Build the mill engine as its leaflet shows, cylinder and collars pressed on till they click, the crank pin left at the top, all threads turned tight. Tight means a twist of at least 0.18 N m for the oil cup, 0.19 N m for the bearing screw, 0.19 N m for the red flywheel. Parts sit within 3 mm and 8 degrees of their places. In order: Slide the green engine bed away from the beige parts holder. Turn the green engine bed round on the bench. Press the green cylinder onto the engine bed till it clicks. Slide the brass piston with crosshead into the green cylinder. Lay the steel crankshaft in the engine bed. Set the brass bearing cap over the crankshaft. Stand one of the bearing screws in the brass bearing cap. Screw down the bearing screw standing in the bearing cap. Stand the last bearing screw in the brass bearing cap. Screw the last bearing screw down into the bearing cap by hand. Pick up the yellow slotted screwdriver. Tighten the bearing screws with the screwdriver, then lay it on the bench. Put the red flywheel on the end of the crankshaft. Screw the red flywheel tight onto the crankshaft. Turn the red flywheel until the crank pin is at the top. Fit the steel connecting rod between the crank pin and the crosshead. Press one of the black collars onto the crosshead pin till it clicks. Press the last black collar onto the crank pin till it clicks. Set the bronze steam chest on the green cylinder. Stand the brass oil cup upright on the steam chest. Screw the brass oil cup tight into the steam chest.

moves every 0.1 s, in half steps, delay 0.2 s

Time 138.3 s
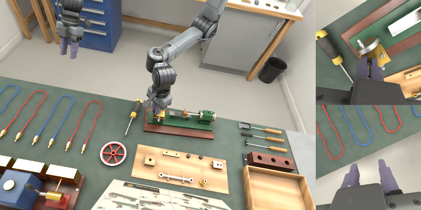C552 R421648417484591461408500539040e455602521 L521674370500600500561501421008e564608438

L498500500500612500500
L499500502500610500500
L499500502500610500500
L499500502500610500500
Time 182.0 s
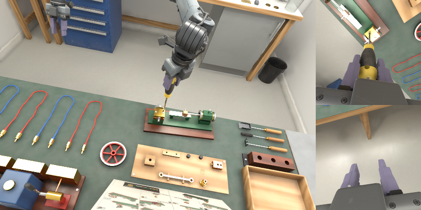C552 R395656467492591459402500519040e406611575 L528629370493599511416500445033e535580452

L501500498
L497500503
L499500502
L502502500
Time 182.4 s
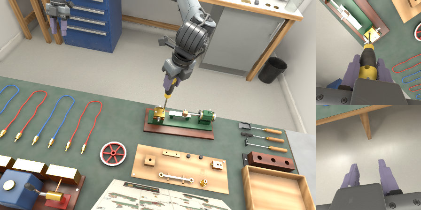C552 R395656467492591459402500519040e406610576 L529629369493599511416500445033e535579451

hold
L499502502
L500502500
L501502498
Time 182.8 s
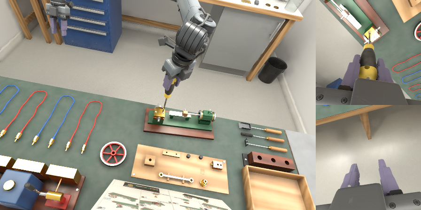C552 R395656467492591459402500519040e406610576 L528629369493599511416500445033e535579451

L502502500
L499502502
L499504502
L500506500
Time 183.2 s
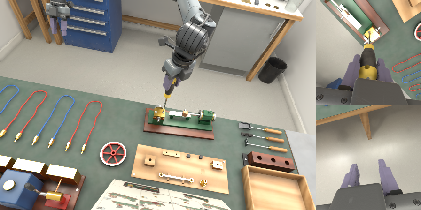C552 R395656467492591459402500519040e406610576 L528629369493599511416500445033e535579451

L502508500
L500510502
L500510502
hold
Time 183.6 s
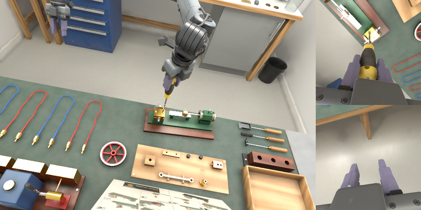C552 R395656467492591458402500519040e406610576 L528629369493599511416500445033e535579451

hold
L500508502
L500504502
L500498502
L500492502
L500486500
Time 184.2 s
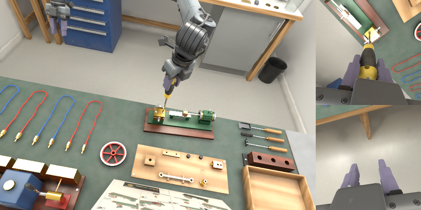C552 R395656467492591459402500518040e406610576 L528629369493599511416500445033e535579451

L500486498
hold
hold
hold
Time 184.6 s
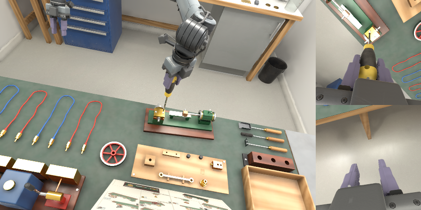C552 R395656467492591459402500519040e406610576 L528627369493599511416500445033e534579451

L500504500500508500500
L500508500500514500500
L500508500500512500500
L500506500
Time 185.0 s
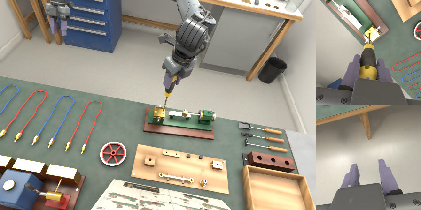C552 R395656467492591459402500519040e406610576 L528628369493599511415500447033e535579451

L500504500
L498502500
L501500498
L503500497
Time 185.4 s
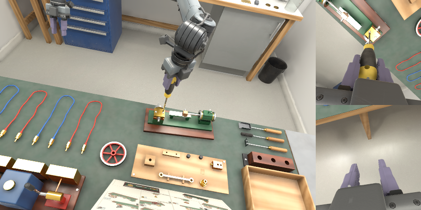C552 R395656467492591459402500519040e406610576 L528629370494599511412500452033e535579451

L502500500
L497500503
L498500500
L503500497
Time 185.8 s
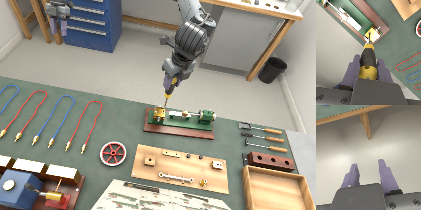C552 R395656467492591459402500519040e406610576 L529629369494599511413500452033e535578451

L502500500
hold
L498502500
L501500498
